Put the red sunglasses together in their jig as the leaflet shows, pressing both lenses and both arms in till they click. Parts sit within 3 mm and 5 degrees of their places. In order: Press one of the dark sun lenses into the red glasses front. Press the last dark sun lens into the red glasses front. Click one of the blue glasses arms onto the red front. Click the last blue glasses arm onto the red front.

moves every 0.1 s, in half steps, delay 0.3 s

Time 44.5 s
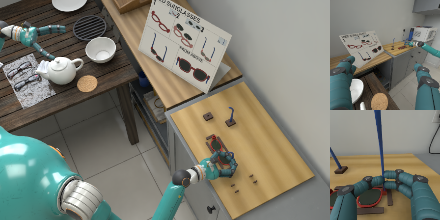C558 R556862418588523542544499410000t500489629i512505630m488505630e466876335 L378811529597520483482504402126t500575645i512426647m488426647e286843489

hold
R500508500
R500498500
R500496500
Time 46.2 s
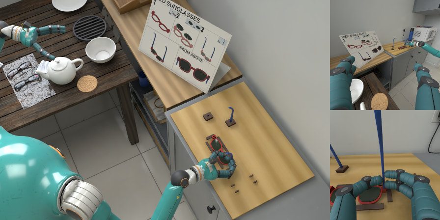C558 R554862417587524542544499410005t500486629i512508631m488507630e464877334 L379811529597520483482504402126t500575645i512426647m488426647e286843490

R482502572t500488500m500516500
R485502594t500494500i500509500
R487502604502500502500e512512593
R487502606e512506593
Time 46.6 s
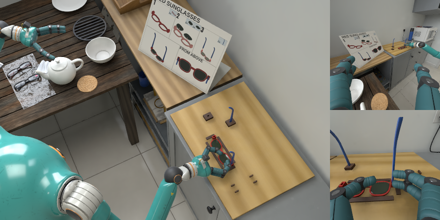C558 R548862426587524542543499410040t500470629i512528630m488527630e463879341 L379811529597520483482504402126t500575645i512426647m488426647e286843489

R491502601e507502592
R494502594e504496586
R503502577e507490568
R512502557
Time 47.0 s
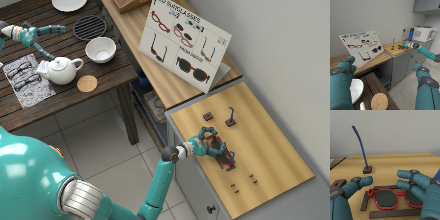C558 R545862448587524542543500410046t500468629i512531630m488531630e465881362 L379811529597520483482504402126t500575645i512426647m488426647e286843489

R516502534
R513500516
R509500503
hold
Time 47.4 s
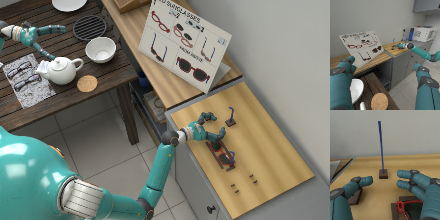C558 R547863462587524542543500410046t500468629i512531630m488531630e466879374 L379811529597520483482504402126t500575645i512426647m488426647e286843489

hold
R500500500
hold
hold
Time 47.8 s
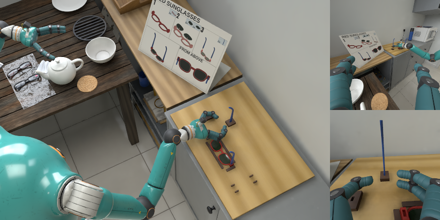C558 R548862462587524542543500410046t500468629i512531630m488531630e467879375 L379811529597520483482504402126t500575645i512426647m488426647e286843489

R513500506t500503500i500495500m500495500
R528500511
R537500516t500507500i500495500m500495500
R538500518500498500500i500495500m500495500
R533500517i500495500m500495500
R526500512t500502500i500495500m500495500
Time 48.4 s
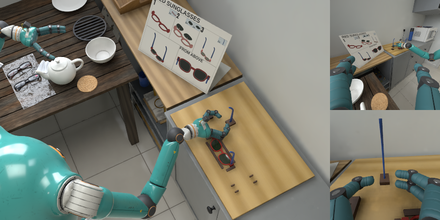C558 R553863464587524542543500410038t500472629i512526630m488526630e469876377 L379811529597520483482504402126t500575645i512426647m488426647e286843489

R517500507t500502500i500495500m500495500
R509500507t500503500i500495500m500495500
R505500503t500503500i500495500m500495500
Rt500504500i500495500m500495500
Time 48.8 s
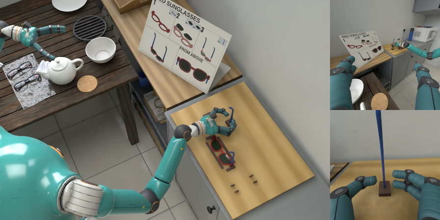C558 R559862467587524543544500410028t500476629i512521630m488521630e472874381 L379811529597520483482504402126t500575645i512426647m488426647e286843489

Rt500504500i500495500m500495500
Rt500504500i500495500m500495500
Rt500504500i500495500m500495500
Rt500504500i500495500m500495500
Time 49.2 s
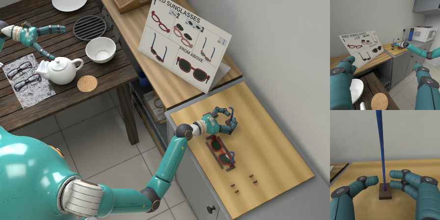C558 R560862468587524543544500410018t500480630i512515630m488515630e472873381 L379811529597520483482504402126t500575645i512426647m488426647e286843489

Rt500504500i500495500m500495500
Rt500505500i500495500m500495500
Rt500505500i500495500m500495500
Rt500505499
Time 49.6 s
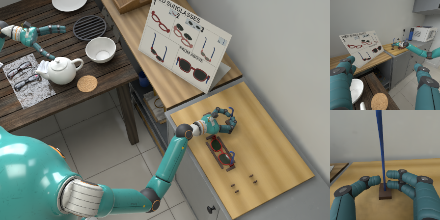C558 R560862468587524543544500410008t500485630i512509630m488509630e472873381 L379811529597520483482504402126t500575645i512426647m488426647e286843489

R500498500t500503498i500498499m500498499
R500492500t500510493i500492495m500492495
R500484500t500516487i500487490m500487490e510494498
R497478496t500517486i500485489m500485489e511494496
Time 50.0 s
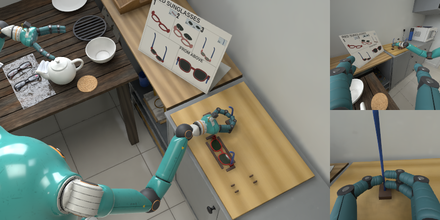C558 R560862468587524543544500410001t500488630i512506631m488506631e472873381 L379811529597520483482504402126t500575645i512426647m488426647e286843489

R486474486t500518487i500485490m500484490e502502488
R471476472e494510477
R454484453e482522456
R439492437e472530442
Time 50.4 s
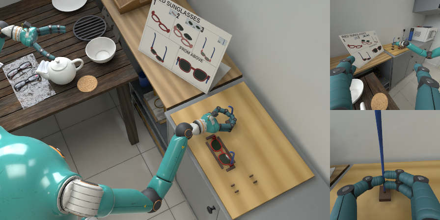C558 R558858466587524543544500410000t500489629i512505630m488505630e474873380 L379811529597520483482504402126t500575645i512426647m488426647e286843489

R436500436e466532441
R444506447e467526451
R464508466e476516466
R481506483e487508482
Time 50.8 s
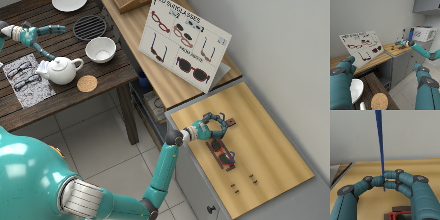C558 R546856454587524543545500410000t500489629i512505630m488505630e468878369 L379811529597520483482504402126t500575645i512426647m488426647e286843489

R493504493e495504493
Re498502498
R500500500
hold
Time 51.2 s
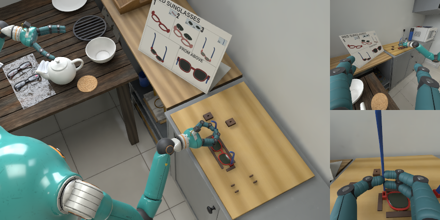C558 R541857449587524543544500410000t500489629i512505630m488505630e465881363 L379811529597520483482504402126t500575645i512426647m488426647e286843489

hold
R500502502500502500500
R498504502500504500500
R497504505500504500500
R499504504500504498500
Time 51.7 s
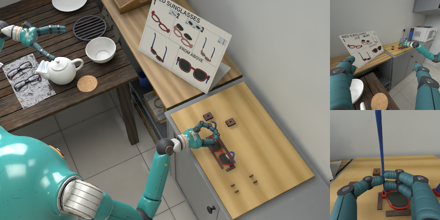C558 R541857449587524542544500410000t500489629i512505630m488505630e465881364 L379811529597520483482504402126t500575645i512426647m488426647e286843489

R500506500
R500506500
R500508500
R500510500
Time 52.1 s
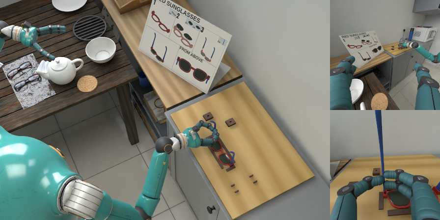C558 R541858450588524540541499409000t500489629i512505630m488505630e463882365 L379811529597520483482504402126t500575645i512426647m488426647e286843489

R500510500
R500510500
R500512500
R500514500
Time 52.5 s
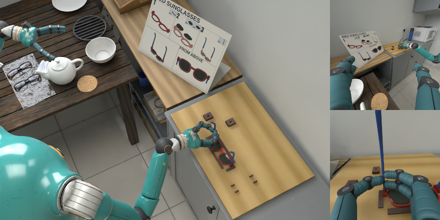C558 R541860450588524540541499409000t500489629i512505630m488505630e462882365 L379811529597520483482504402126t500575645i512426647m488426647e286843489

R500514500e501500492
R500518500
R500522500
R500526500
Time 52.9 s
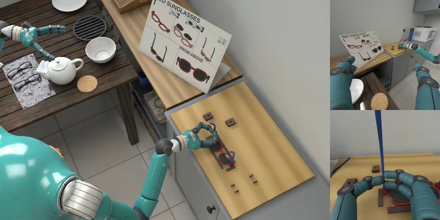C558 R541862450589523540541500409000t500489629i512505630m488505630e462883364 L378811529597520483482504402126t500575645i512426647m488426647e286843489

hold
R500522500
R500512500
R500502500
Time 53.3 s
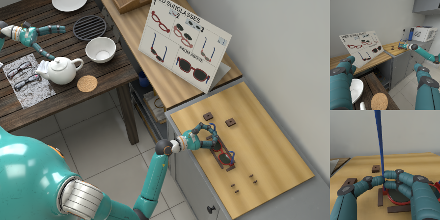C558 R541862450589522540541500409000t500489629i512505630m488505630e461883364 L378811528597520483482504402126t500575645i512426647m488426647e286843489

R500498500498500502500
hold
hold
hold
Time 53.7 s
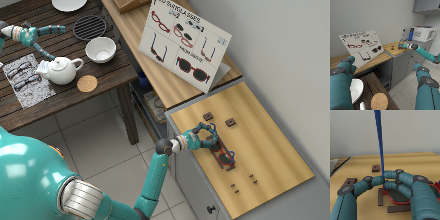C558 R541862450588524540541499409000t500489629i512505630m488505630e462883364 L379811529597520483482504402126t500575645i512426647m488426647e286843489

Rt500514490i500488493m500488492
R498500498t500505497i500496498m500496498
R493500497t500499500i500501500m500501500
R489500496t500498500i500502500m500502500
R482500491t500497500i500503500m500504500
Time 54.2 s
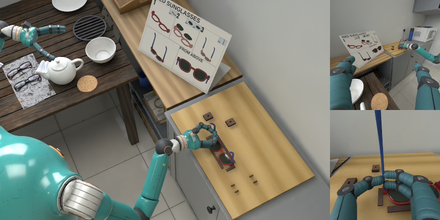C558 R540862449588524540542499409000t500489629i512505630m488505631e462883364 L379811529597520483482504402126t500575645i512426647m488426647e286843489

R473498486498500502500t500496499i500504499m500505500
R467488485497500507500t500489501i500513500m500514500
R465478484496500513500t500483501i500520500m500520500e506496501
R467468483491500522500t500482503i500521502m500521502
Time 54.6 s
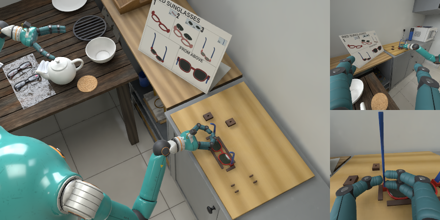C558 R537862447588525540542499409006t500486629i512508630m488509631e460884362 L379811529597520483482504402126t500575645i512426647m488426647e286843489

R469460485488498526500t500489501
R469454487487498531500i500508501m500508501
R471454487487500531500t500498500
R473456486487500529500t500499500e543464560
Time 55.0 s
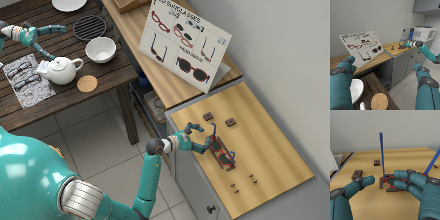C558 R529856444583540539543500410045t500468632i512530632m488530632e463882366 L379811529597520483482504402126t500575645i512426647m488426647e286843489

R476462488488498526500e540462554
R482472491491498520500e527472542
R487484494494500513500e517482528
R493492497
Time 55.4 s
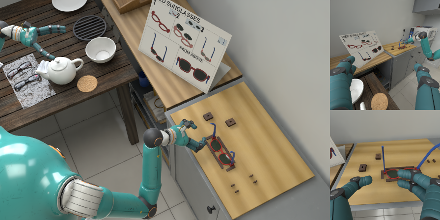C558 R522846440572560535544500410050t500466631i512533632m488533632e471875379 L379811529597520483482504402126t500575645i512426647m488426647e286843489

hold
hold
hold
hold
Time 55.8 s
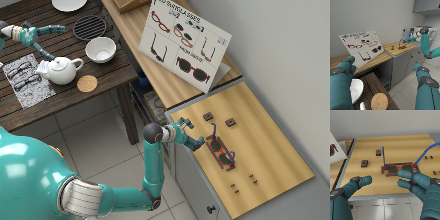C558 R520844440569564534544500410050t500466631i512533632m488533632e473872382 L379811529597520483482504402126t500575645i512426647m488426647e286843489

R502500502
hold
hold
hold
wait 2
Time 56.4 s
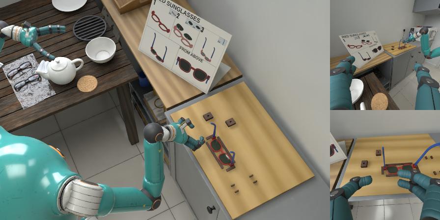C558 R521844440569564534544500410050t500466631i512533632m488533632e473872383 L379811529597520483482504402126t500575645i512426647m488426647e286843489

hold
hold
hold
hold
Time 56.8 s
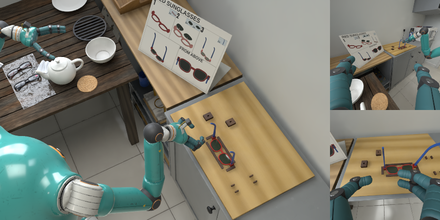C558 R521844440569564534544500410050t500466631i512533632m488533632e473872383 L379811529597520483482504402126t500575645i512426647m488426647e286843489

hold
hold
hold
hold
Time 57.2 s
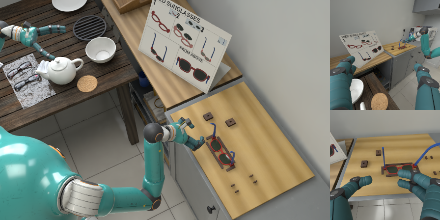C558 R521844440569564534544500410050t500466631i512533632m488533632e473872383 L379811529597520483482504402126t500575645i512426647m488426647e286843489

done
